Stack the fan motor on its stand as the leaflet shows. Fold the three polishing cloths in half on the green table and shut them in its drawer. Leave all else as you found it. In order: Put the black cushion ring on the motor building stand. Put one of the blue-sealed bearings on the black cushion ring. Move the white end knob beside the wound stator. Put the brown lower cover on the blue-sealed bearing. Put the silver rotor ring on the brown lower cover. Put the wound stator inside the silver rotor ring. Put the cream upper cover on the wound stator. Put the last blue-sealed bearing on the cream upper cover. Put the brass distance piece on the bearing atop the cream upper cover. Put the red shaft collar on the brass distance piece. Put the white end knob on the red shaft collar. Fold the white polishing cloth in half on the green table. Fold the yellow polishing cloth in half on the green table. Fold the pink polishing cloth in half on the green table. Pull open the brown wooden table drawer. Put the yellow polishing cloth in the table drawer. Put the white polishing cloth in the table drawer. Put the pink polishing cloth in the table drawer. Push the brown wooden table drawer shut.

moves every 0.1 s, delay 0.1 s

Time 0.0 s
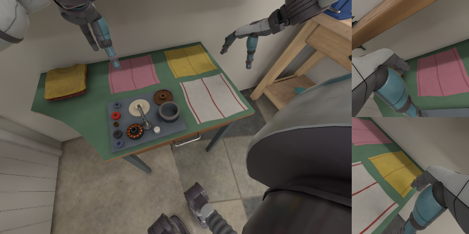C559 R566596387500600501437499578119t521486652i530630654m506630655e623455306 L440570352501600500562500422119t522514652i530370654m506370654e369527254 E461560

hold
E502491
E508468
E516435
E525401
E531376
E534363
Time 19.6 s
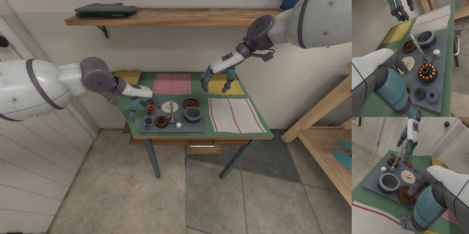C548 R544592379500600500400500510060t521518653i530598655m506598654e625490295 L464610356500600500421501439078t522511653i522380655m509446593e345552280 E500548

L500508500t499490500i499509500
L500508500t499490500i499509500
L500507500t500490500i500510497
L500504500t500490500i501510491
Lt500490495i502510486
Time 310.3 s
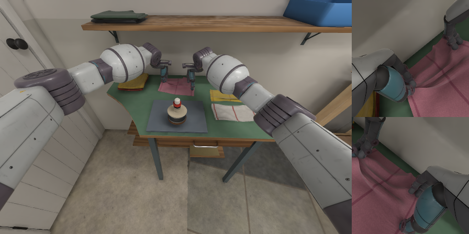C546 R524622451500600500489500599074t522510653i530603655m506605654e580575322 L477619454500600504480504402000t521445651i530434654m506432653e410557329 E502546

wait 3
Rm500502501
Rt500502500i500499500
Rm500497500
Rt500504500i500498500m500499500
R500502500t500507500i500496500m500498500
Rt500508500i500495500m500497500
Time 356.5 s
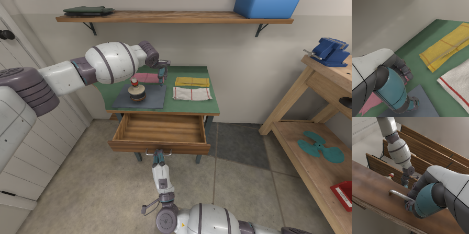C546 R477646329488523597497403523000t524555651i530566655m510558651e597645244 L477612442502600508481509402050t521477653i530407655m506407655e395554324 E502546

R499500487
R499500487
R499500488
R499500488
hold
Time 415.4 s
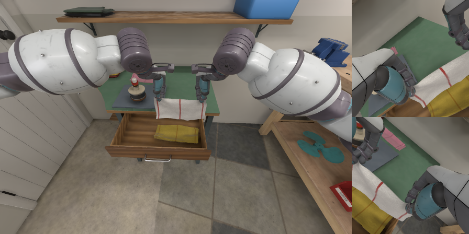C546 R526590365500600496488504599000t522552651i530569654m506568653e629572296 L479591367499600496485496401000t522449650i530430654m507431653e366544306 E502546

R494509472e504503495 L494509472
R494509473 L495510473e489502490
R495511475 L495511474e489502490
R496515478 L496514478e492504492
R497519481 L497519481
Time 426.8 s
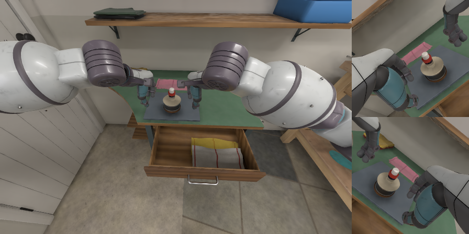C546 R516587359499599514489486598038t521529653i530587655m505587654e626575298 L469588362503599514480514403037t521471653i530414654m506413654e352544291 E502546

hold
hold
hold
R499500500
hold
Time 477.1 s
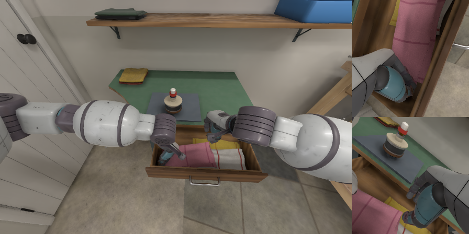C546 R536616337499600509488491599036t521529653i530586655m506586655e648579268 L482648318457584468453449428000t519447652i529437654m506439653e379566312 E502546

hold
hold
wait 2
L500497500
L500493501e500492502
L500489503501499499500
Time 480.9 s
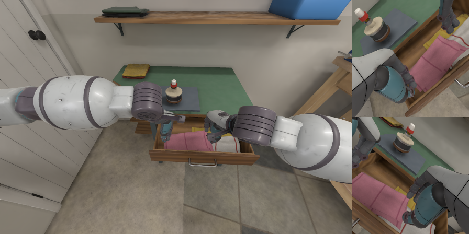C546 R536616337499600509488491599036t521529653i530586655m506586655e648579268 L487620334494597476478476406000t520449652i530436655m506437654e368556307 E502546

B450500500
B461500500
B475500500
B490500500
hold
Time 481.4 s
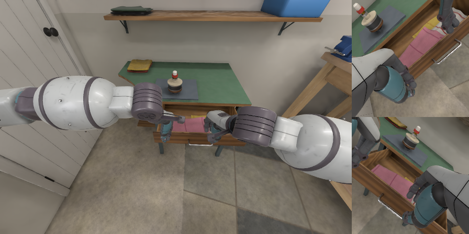C545 R536615337499600509488491599036t521529653i530586655m506586655e648579269 L487619334494597477478476405000t520449652i530436655m506437654e368556308 E502546

hold
hold
hold
hold
hold
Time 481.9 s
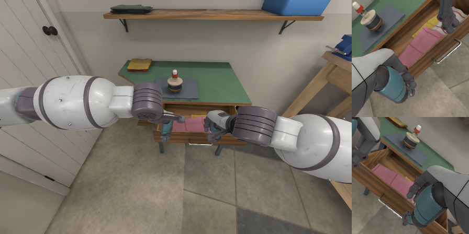C546 R536616337499600509488491599036t521529653i530586655m506586655e648579268 L487620334494597476478476405000t520449652i530436655m506437654e368556307 E502546

hold
hold
hold
R498501502503502500500t500501500 L498500500
R496504505507503500500t500502500i500499500m500498500 L496500500t501500500i500500499m500499500
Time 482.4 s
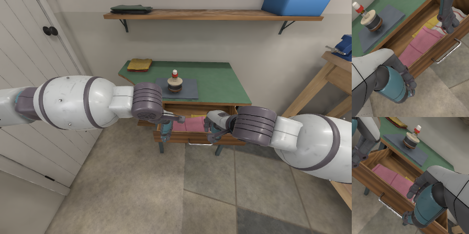C546 R536616337499600509488491599036t521529653i530586655m506586655e648579268 L487620334494597476478476405000t520449652i530436655m506437654e368556307 E502546

R494506508511505500500 L493499500t501504501i500495500m500494500
R493507510514507501500t500502500i500499500 L491498500m500495500
R492508510516508501500t501504500i500498500 L491498500500501500500t501506501i500493501m500493500
R492509508517507500500t501509498i500495499m500497499 L491499499t501503500i499497500m500497500
R494509505517505500500t500501500i500499500m500499500e491521495 L491499500t501505500i499496500m500495500
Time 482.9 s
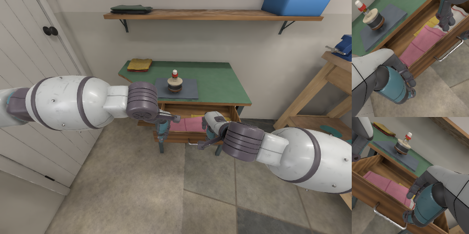C546 R532618342500596529498471596031t521533653i530584655m506584655e644588268 L483619334494597477478476406003t521454653i530430655m506431654e365556304 E502546

R495509501517503500500i499500500m500499500e495518491 L490499500t501502500i500499500m500498500
R497508498518502499500i500501501e496519488 L491498500t500504500i500496500m500496500
R497509497518502499500e496520486 L491498499500501500500t500502500i500498500m500498500
R497510496518501499500i500499500e496519485 L491499500t500505500i500495500m500495500
R498512493518501499500m500499500e497518483 L490499500t500502500i500498500m500498500
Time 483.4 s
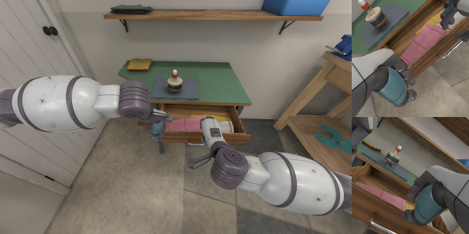C546 R530622344503582557504443582029t521534653i530583655m506583654e641598263 L478618333494597477477476406013t521459653i530426655m506425654e360555300 E502546

R499514488518500499500e499516480 L490499500t500504500i500495500m500496500
R499515485518498499500t500501500e501514478 L491498500500501500500t500502500i500498500m500498500
R500516483518498500500e502512478 L491499500t500505500i500495500m500495500
R501518483518498500500e500512481 L491499500t500502500i500498500m500498500
R501518484517498499500 L490499500t500505500i500495500m500496500
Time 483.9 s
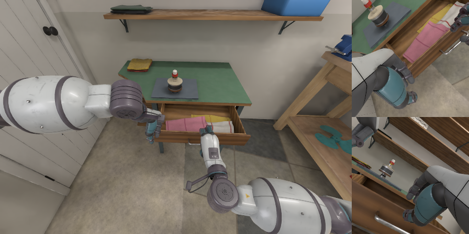C546 R529628339503559580502420559027t521534653i530582655m506582654e640607253 L473618333494597477475476406023t521464653i530420655m506420654e356554296 E502546

R500521485517498499500 L491499499t500502500i500498500m500498500
R500526488517498500500 L491499500t500505500i500495500m500495500
R500532491517498500500e489516494 L491499500499501500500t500502500i500499500m500498500
R501529494514499500500 L492499500t500505500i500496500m500496500
R500522496509499500500 L495499500t500507500i500494500m500494500
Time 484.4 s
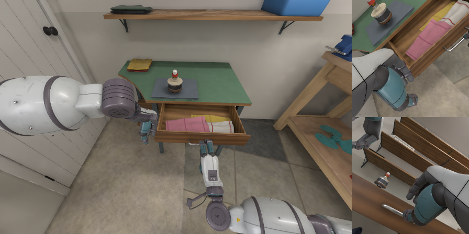C546 R529638332499531595500405531027t521535653i530582655m506582654e637614246 L468617333494597477475476406034t521469653i530415655m506415654e352553291 E502546

R500512498504500500500 Lt501510500i500490500m500491500
L499500500t501510500i500490500m500490500
R500500500500500500500
hold
hold
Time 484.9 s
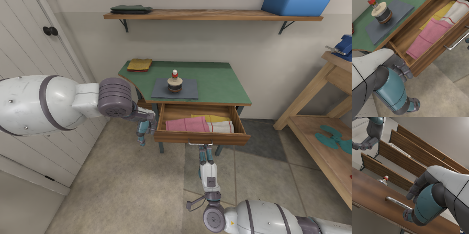C546 R529644331499523597500403523027t521535653i530582655m506582654e635617246 L467617333494597476475475406058t522481653i530403655m506403654e351552290 E502546

R501500503
R501500506
R501501510
R500501512
R500501512
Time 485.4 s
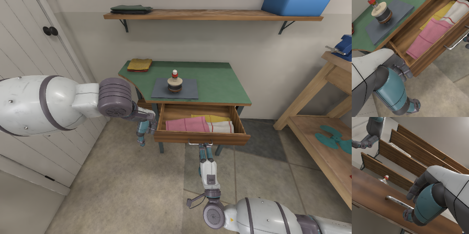C546 R530644334499523597500403523027t521535653i530582655m506582654e635617247 L467617333493597476475475406060t522482653i530402655m506402654e351552290 E502546

R501501512
R501501510e499498507
R501501507
hold
R500500501
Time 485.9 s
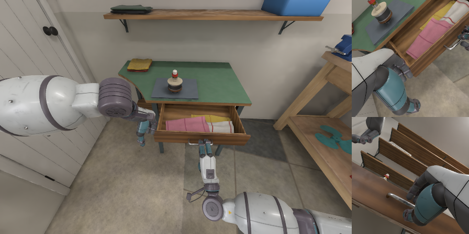C546 R530645339499523597500403523027t521535653i530582655m506582654e634617249 L467617333493597476475475407060t522482653i530402655m506402654e351552290 E502546

R500500500
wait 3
Rt500504500i500496500m500497500
Rt500505500i500495500m500495500
Rt500505500i500495500m500495500
Rt500505500i500495500m500495500
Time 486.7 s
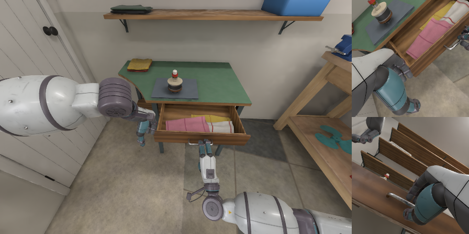C546 R530645339499523597500403523021t522538653i530579655m506579654e634617249 L467617333494597476475475406060t522482653i530402655m506402654e351552290 E502546

Rt500505500i500495500m500495500
Rt500505500i500494500m500495500
Rt500505500i500500499m500501500
Rt500505500
Rt500505500
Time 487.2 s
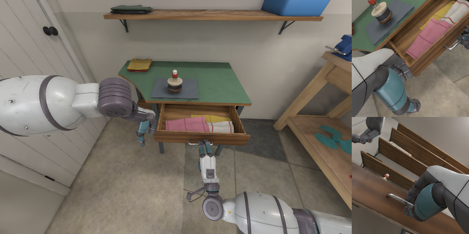C546 R530644339499523597500403523008t522545654i530574655m506574655e634617249 L467617333494597476475475406060t522482653i530402655m506402654e351552290 E502546

Rt500501499i500499500m500498499
Rt501516494i500488497m500493498
Rt504531485i499477491m501487494
Rt506542478i499471487m501484493
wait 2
Rt505540478
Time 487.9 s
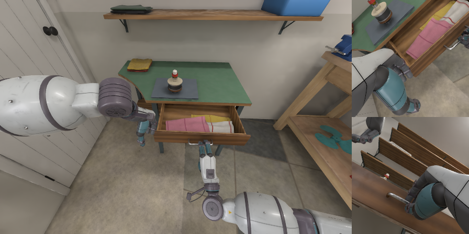C546 R530645339499523597500403523003t522550652i530573654m506574654e634617249 L467617333494597476475475406060t522482653i530402655m506402654e351552290 E502546

hold
hold
R500500505
R501501512t505530484i498478490
R501501517t505526486i498481491m500489495
R502502521t504522489i499484493m500491496
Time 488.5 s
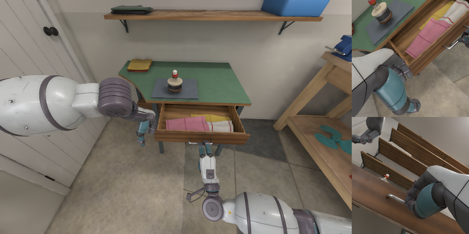C546 R530644339498523597500403523000t521558649i531568653m506571653e634617250 L467617334494597476475475406060t522482653i530402655m506402654e351552291 E502546

R502502523t504518492i499486494m500493497
R502502523t503514494i499489495m501494497
R502502523t503509496i499492497m500495498e496498512
R502502524t502505498i500494498m500497499
R502502524t502501500i499497499m500498500
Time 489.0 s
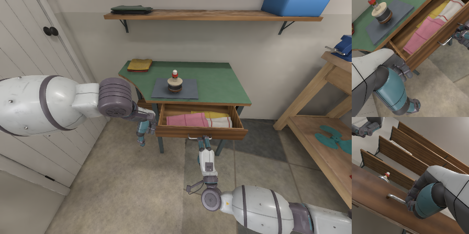C546 R530644347499522597500403522000t521558649i530569653m506571653e632617253 L467617334493597476475475406060t522482653i530402655m506402654e351552291 E502546

R502502523t501497502i499500500m500500501
R502502523t501496502
R502502523
R502502523i500499500
R502502523e495498512
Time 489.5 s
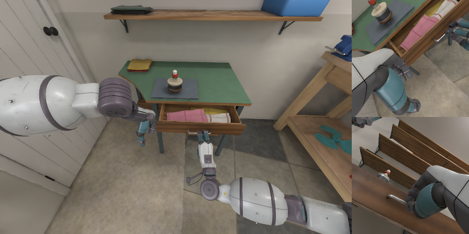C546 R531644356499522597500403522000t520557650i529571654m506572654e630616257 L467617334493597476475475406060t522482653i530402655m506402654e351552291 E502546

R502502524
R502502524
R502502523
R502502523
R502502523
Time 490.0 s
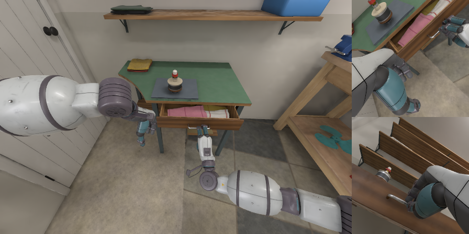C546 R531644365499522597500403522000t520557650i530572654m506572654e629616261 L467617333493597476475475406060t522482653i530402655m506402654e351552291 E502546

R502502523
R501502520e495498510
R501502516e496498509
hold
R501502508
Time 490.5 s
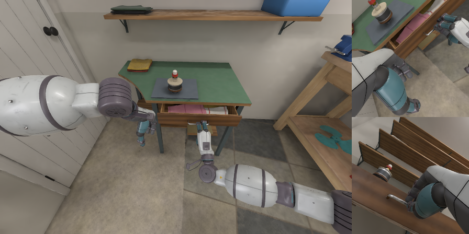C546 R531644372499522597500403522000t520557650i530572654m506572654e627616264 L467617334493597476475475406060t522482653i530402655m506402654e351552291 E502546

hold
hold
R501502513
R501502519
R501502522
R501503522
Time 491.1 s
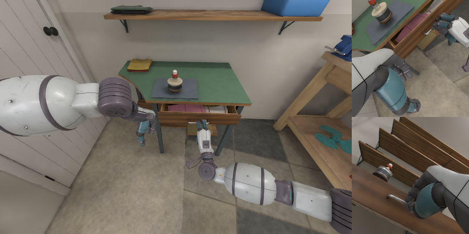C546 R531644375499522597500403522000t520557650i530572654m506572654e626616265 L467617334493597476475475406060t522482653i530402655m506402654e351552291 E502546

R502502523
R502502522e494497512
R501503522
R501502522
R501502522
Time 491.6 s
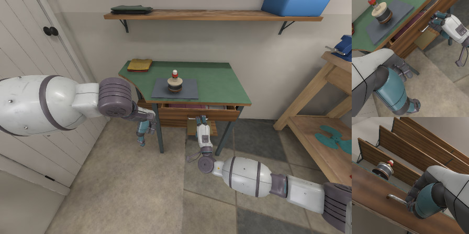C546 R532644384499522597500402522000t520556650i530572654m506572654e623615269 L467617334493597476475475406060t522482653i530402655m506402654e351552291 E502546

R501502522
R501503522
R501503522
R501502522
R501502522e493497512
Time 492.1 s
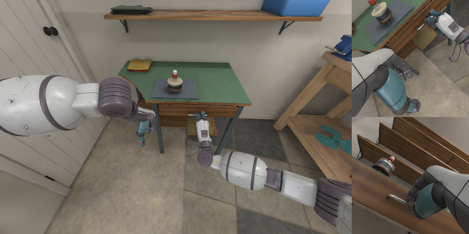C546 R532644392499522598500402522000t520556650i530572654m505573655e620615273 L467617334493597476475475406060t522482653i530402655m506402654e351552291 E502546

R501502519
R501502516 L500501501
R501502513
R501502513
R500502512
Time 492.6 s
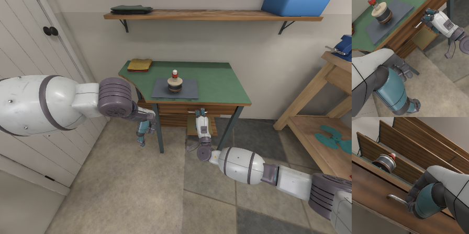C546 R532644398499522597500403522000t520556651i530572654m505573655e618615276 L467617333493597476475475406060t522482653i530402655m506402654e351552291 E502546

R500502512
R500502511
R501502511
R501502511
R501502511
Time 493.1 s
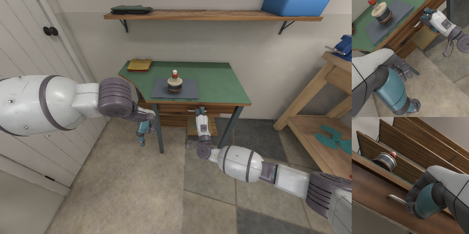C546 R532644401499522597500403522000t520555651i530572654m505573655e617615277 L467617333493597476475475406060t522482653i530402655m506402654e351552291 E502546

hold
R501503511
hold
hold
R501502513
R501502514
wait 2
R502502512
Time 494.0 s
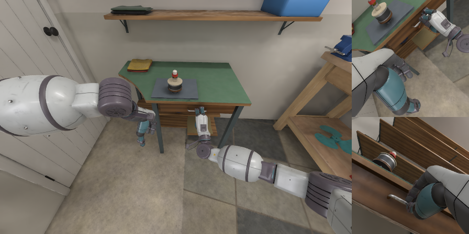C545 R532644401498522597500403522000t520553651i530572654m505573655e617615278 L467616334493597476475476406060t522482653i530402655m506402654e351552291 E502546

R501502508m500498499
R500501501t500506498i500498499m500499499
R500500496t499506498m500499500
R500499494t499504498i500498499m500499500
R500499493m500499499
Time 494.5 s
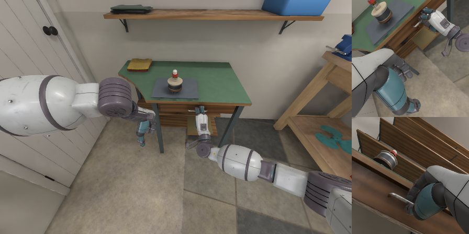C546 R533645402499523597500403523006t520549653i530575655m505575656e616615277 L467617333494597476475475407060t522482653i530402655m506402654e351552290 E502546

R500500494m500499499
R500500496t500502499i500499500m500500499
R500500498t500497500i500504500m500504499
R500500498t500495501i500503500m500502499
R500500498t501491501i500505500m500504500e501497502
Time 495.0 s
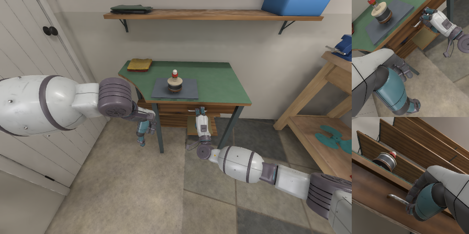C546 R533644400499523597500403523007t520550651i530576654m505577654e618615276 L467617333494597476475475406060t522482653i530402655m506402654e351552290 E502546

R500500497t501493501i500502500m501500500
R500499495t501491501i500505500m501503500
R500500490i500502500m500501500
R501500485t501493500i500505500m500505500
R501500480t500496500i500502500m500502500
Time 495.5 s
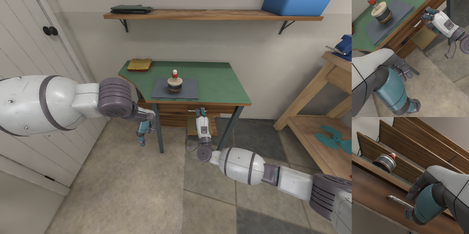C546 R533644396499523597500403523022t521538653i530581654m506580654e619614275 L467617333494597476475475407060t522482653i530402655m506402654e351552290 E502546

R502499478t500494500i500505500m500505500
R504499479t500497500i500503500m500503500
R505498480t500494500i500505500m500505500e511496491
R506498480t500497500i500503500m500502500
R507497480t500494500i500505500m500505500
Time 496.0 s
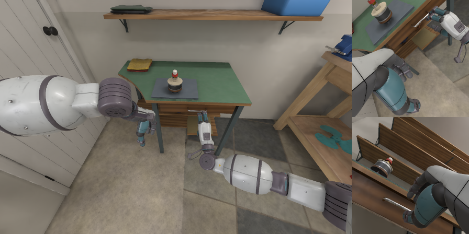C546 R534644385499523597500403523036t521531653i530588654m506587654e624614269 L467617333494597476475475407060t522482653i530402655m506402654e351552290 E502546

R508498479t500497500i500503500m500503500
R507497480t500494500i500505500m500506500
R507497480t500497500i500502500m500503500
R507498480t501495500i500505500m500505500e511494491
R507497480i500503500m500502500
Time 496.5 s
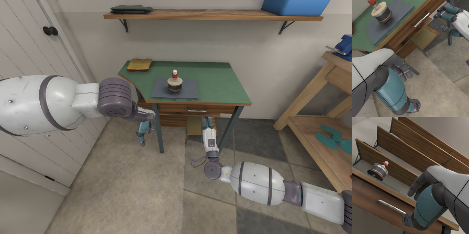C546 R538642374499523597500403523048t521525653i530593654m506593654e631612262 L467617333494597476475475407060t522482653i530402655m506402654e351552290 E502546

R507497481t500495501i500505500m500505500
R507497480t500497501i500502500m500502500
R508497480t500495500i500505500m500505500
R507498481t500498500i500502500m500502500
R506498484t500496500i500505500m500505500
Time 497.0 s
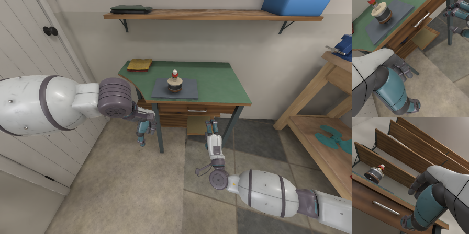C546 R542641363499523597500403523061t521518653i530600654m506599655e636609256 L467617333494597476475475407060t522482653i530402655m506402654e351552290 E502546

R504499488t500495500i500505500m500505500e506495496
R502499494i500503500m500503500
hold
Ri500499500
hold
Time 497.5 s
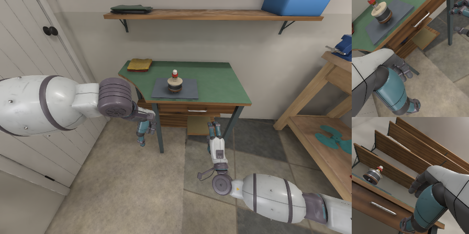C546 R544640359499523597500403523071t521513653i530604654m506604654e639608254 L467617333494597476475475407060t522482653i530402655m506402654e351552290 E502546

hold
hold
hold
hold
hold
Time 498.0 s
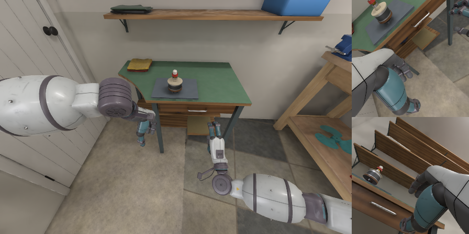C546 R544640359499523597500403523070t521513653i530604654m506604654e639608254 L467617333494597476475475406060t522482653i530402655m506402654e351552290 E502546

done
